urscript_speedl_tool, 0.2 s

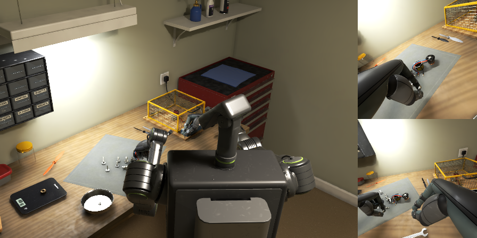R 68 1051 1674, -58 72 -38, -55 0 84, 0, tips 17 45 147, 22 59 149, 8 52 81, -12 49 72, -25 48 65. L -117 1155 1563, 11 99 9, 76 -3 -65, 0, tips 18 -45 148, 19 -66 150, 8 -53 77, -12 -50 69, -26 -49 62. Camera 2075, 2 50 87, 100 -4 0

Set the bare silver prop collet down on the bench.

speedl(in_tool([0.000, 0.000, 0.000, 0.00, 0.00, 0.00]), a=5) # right
rq_move(254) # right
set_thumb([0.000, 0.000, 0.000]) # right
set_index([0.000, 0.000, 0.000]) # right
set_middle([0.000, 0.000, 0.000]) # right
set_ring([0.000, 0.000, 0.000]) # right
set_little([0.000, 0.000, 0.000]) # right
speedl(in_tool([-0.074, -0.036, 0.013, 0.04, -0.67, -0.11]), a=5) # left
rq_move(255) # left
set_thumb([0.000, 0.000, 0.000]) # left
set_index([0.000, 0.000, 0.000]) # left
set_middle([0.000, 0.000, 0.000]) # left
set_ring([0.000, 0.000, 0.000]) # left
set_little([0.000, 0.000, 0.000]) # left
